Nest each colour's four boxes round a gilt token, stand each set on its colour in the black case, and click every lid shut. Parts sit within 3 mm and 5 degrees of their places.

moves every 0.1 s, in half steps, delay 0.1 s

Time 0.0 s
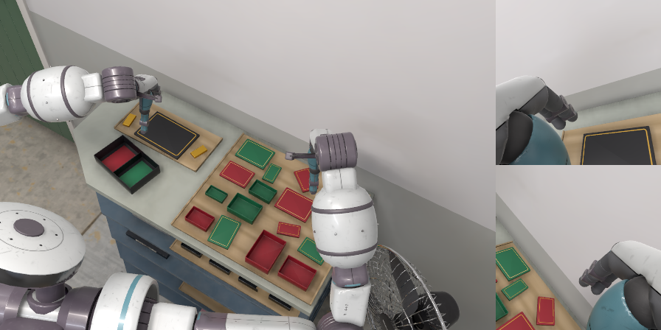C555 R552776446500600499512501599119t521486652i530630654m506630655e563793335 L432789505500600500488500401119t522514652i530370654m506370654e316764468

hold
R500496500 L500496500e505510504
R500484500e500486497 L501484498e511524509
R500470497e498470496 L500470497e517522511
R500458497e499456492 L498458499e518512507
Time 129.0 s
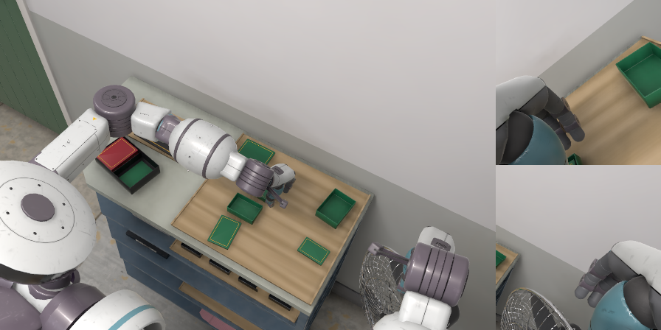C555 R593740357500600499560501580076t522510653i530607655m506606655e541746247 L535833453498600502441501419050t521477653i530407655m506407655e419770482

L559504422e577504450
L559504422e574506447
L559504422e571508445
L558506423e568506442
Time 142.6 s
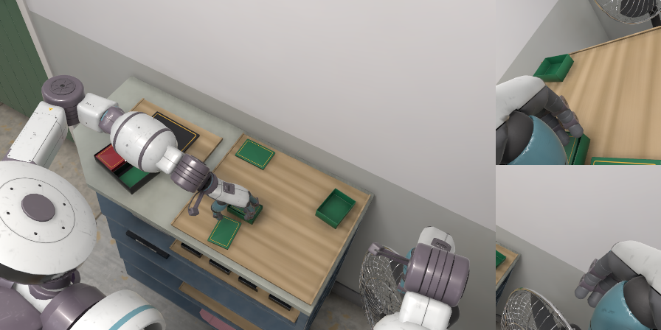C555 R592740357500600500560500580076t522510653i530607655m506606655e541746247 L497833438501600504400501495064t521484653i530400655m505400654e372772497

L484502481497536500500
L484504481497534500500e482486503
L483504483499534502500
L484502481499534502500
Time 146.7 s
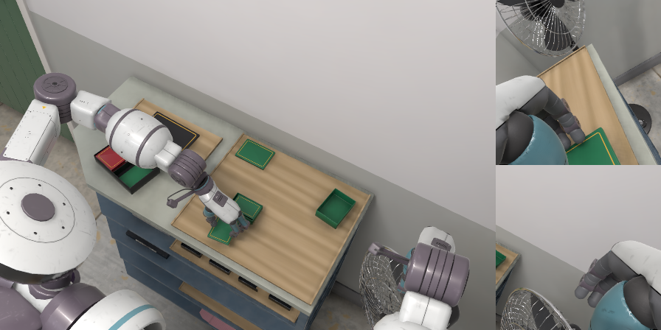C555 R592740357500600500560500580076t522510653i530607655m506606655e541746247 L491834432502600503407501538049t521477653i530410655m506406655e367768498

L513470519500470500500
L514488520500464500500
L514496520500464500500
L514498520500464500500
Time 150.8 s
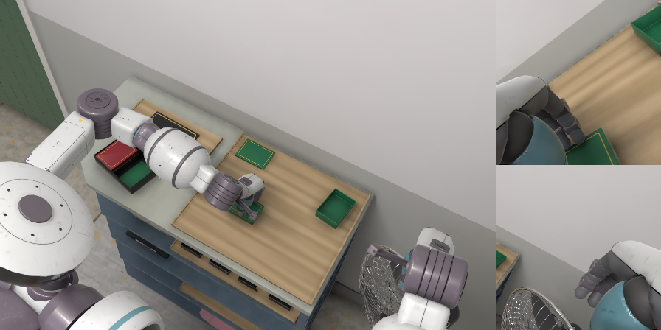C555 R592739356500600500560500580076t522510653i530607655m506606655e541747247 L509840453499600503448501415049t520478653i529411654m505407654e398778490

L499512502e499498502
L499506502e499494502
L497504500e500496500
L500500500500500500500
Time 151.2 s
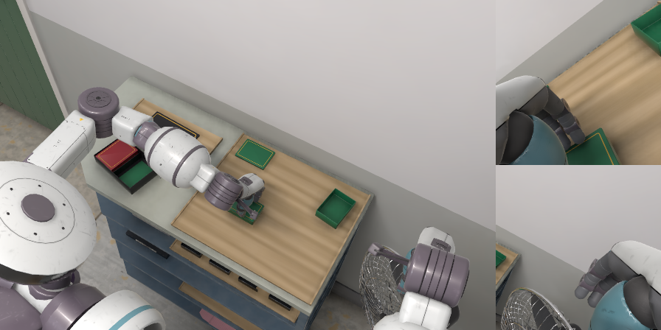C555 R592740357500600500560500580076t522510653i530607655m506606655e541746247 L509839453498600502448501415049t521478653i530411654m506407655e398777491

L500496500
L500486500
L500468500
L500454500
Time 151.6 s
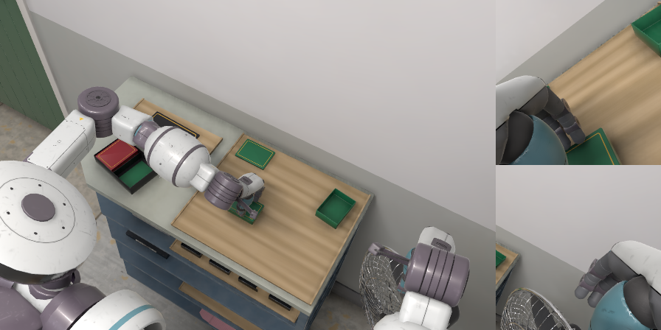C555 R593740357500600500560500580076t522510653i530607655m506606655e541746247 L509837453498600502448501415049t521478653i530411654m506407655e398775491

L498452499e500470503
L498458499
L500476500
hold
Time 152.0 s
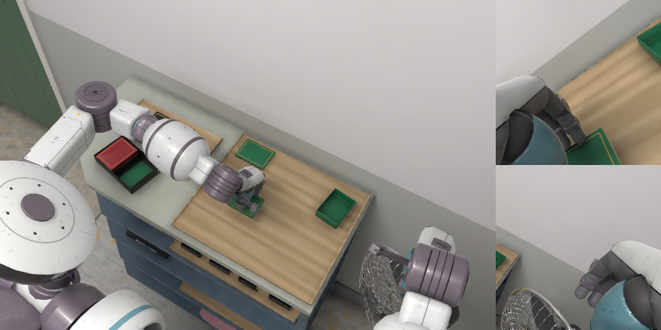C555 R592740357500600500560500580076t522510653i530607655m506606655e541746247 L509828453498600502448501415049t521478653i530411654m506407655e398771491

L502500501
hold
hold
L511498499500508500500
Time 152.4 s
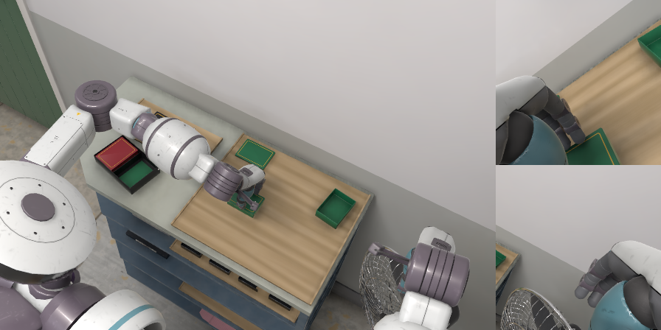C555 R593740357500600500560500580076t522510653i530607655m506606655e541746247 L509828453498600502448501415049t521478653i530411654m506407655e398771491

L524498500500518500500
L537500503500526500500
L547500503500532500500
L553500503500536500500e510492498
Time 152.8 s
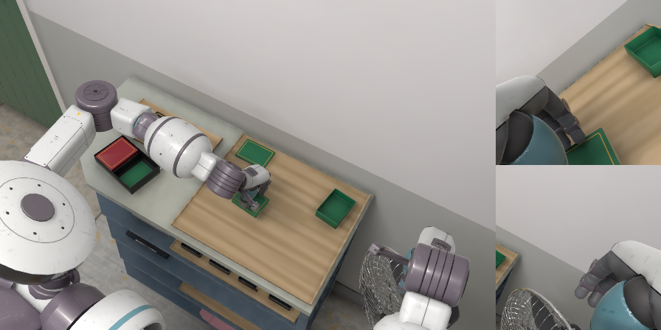C555 R592740357500600500560500580076t522510653i530607655m506606655e541746247 L515828453498600503435501424049t521478653i530411654m506407655e400770491

L554500501498538499500e511494496
L555498500498538499500e511496496
L555498500498538499500e512498495
L554500501498538499500e512502495
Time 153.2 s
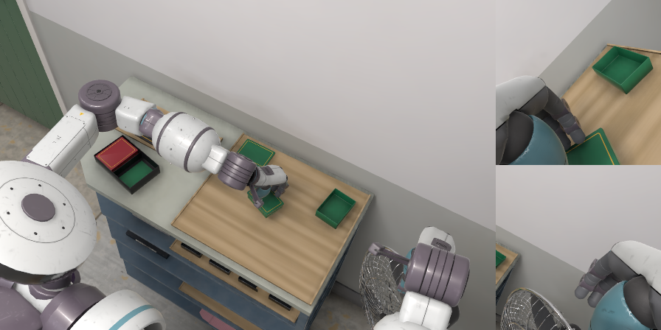C555 R592740357500600499560500580076t522510653i530607655m506606655e541746247 L528828453498600503416500445049t521478653i530410654m506407655e403769490

L556500503500538497500e516502493
L556500503500538497500e521502491
L555498500498538499500e525502490
L554500501498538499500e526502488
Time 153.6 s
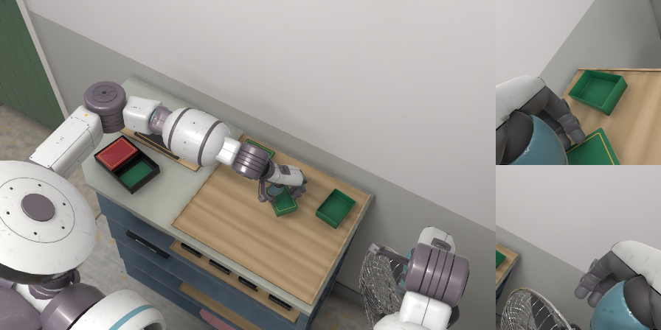C555 R592740357500600499560500580076t522510653i530607655m506606655e541746247 L540827454499600504404500471049t521478653i530410654m506407655e408769487

L556500503498538499500
L557498501498538499500
L555500500498538499500
L554500501498538499500
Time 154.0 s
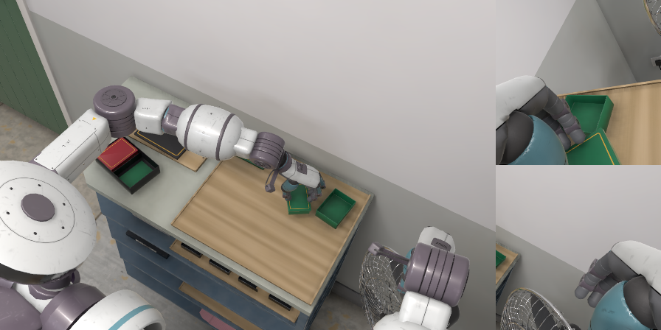C555 R592740357500600499560500580076t522510653i530607655m506606655e541746247 L552827454500600503400500500049t521478653i530410654m506407655e416770483

L554500501500538497500
L557500501501538498500
L557498501500538500500
L555498500500538500500
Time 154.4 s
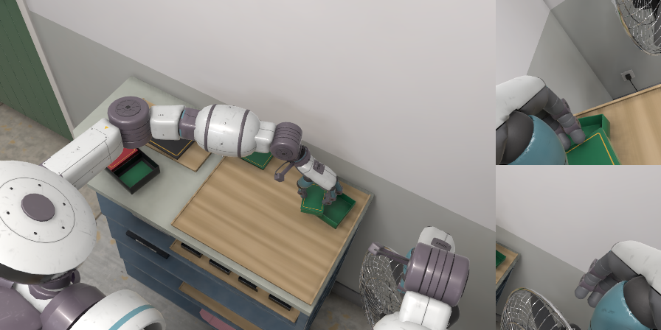C555 R592740357500600499560500580076t522510653i530607655m506606655e541746247 L564827454501600502404500529049t521478653i530410654m506407655e429775475

L554500501501538498500e573506442
L552500500501536498500e577490434
L548498502501534498500e578480427
L538498501501526498500e568482432
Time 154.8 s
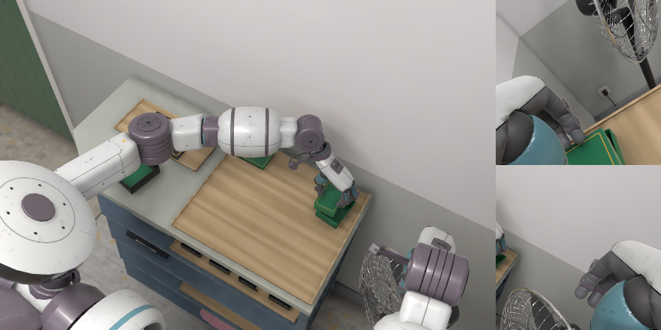C555 R593740357500600499560501580076t522510653i530607655m506606655e541746247 L576827454502600501416501554049t521478653i530410654m506407655e445774460

L526498501501518498500
L513498500
L503498503503502500500
hold
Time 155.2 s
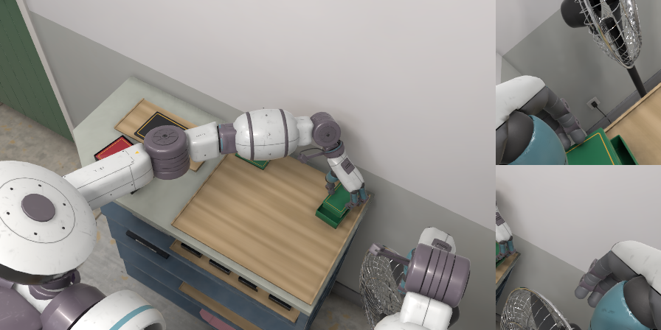C555 R593740357500600499560500580076t522510653i530607655m506606655e541746247 L581827454503600501423501564049t521478653i530410654m506407655e452772452

hold
hold
L495512493
L489526488500502500500
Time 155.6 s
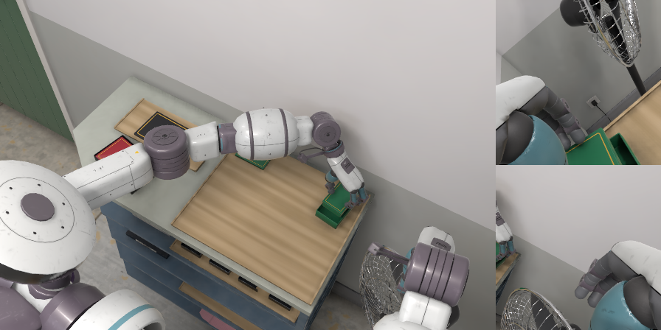C555 R592740357500600500560500580076t522510653i530607655m506606655e541746247 L581827454503600502423501564049t521478653i530410654m506407655e451773453

L491536492
L496536499
L498530499
L501520498
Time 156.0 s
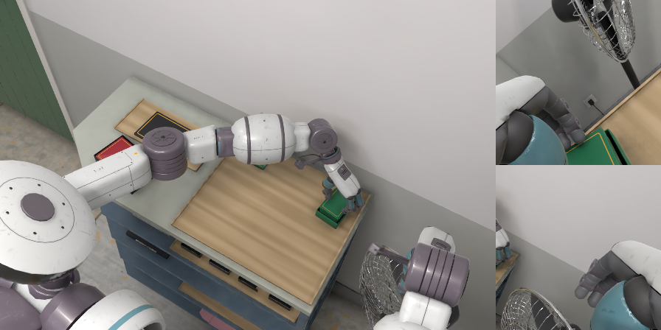C555 R592740357500600500560500580076t522510653i530607655m506606655e541746247 L579835453503600502423501564049t521478653i530410654m506407655e450778454

L501510498
hold
hold
L499500502
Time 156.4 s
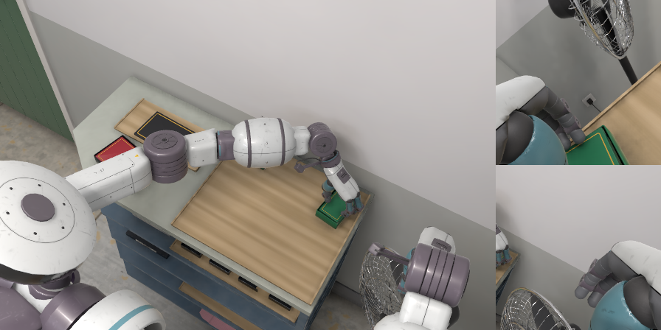C555 R592740357500600500560500580076t522510653i530607655m506606655e541746247 L579837453503600502424501564049t521478653i530410654m506407655e450778453

L499500504
hold
hold
hold
hold
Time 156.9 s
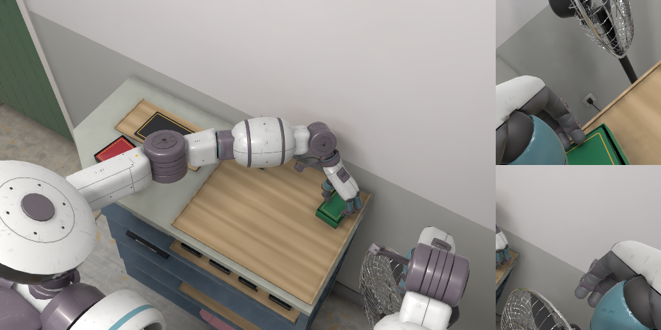C555 R592740357500600500560500580076t522510653i530607655m506606655e541746247 L579837453503600502423501564049t521478653i530410654m506407655e450778453

Lt498512499i500494500m500501500
Lt498513499m500501500
Lt498513499m500499500
L500502500t500503500i500494500m500499500
Lt501496501i500497500
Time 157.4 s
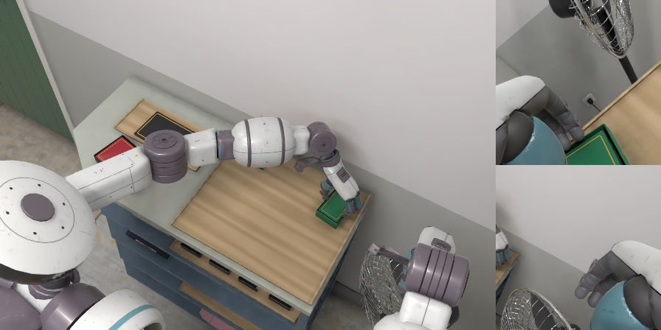C555 R592740357500600500560500580076t522510653i530607655m506606655e541746247 L579837453503600502423501564064t519490652i530405654m506407654e450778453

Lt501494501
hold
hold
Lt500499500
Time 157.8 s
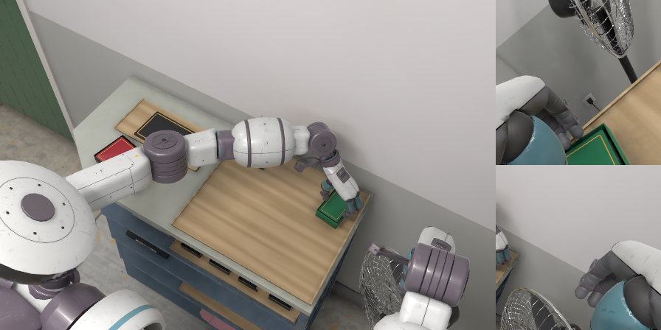C555 R592740357500600500560500580076t522510653i530607655m506606655e541746247 L579837453503600502423501564059t520484653i530402654m506407654e450778453

Lt500499500
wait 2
L495482503499496502500t501501500i500497500m500492500
L488466511500490500500t501505500i500494500m500489500
L478468523500482500500t501507500i500492500m500489500e455480553
L464484533500472500500t501506500
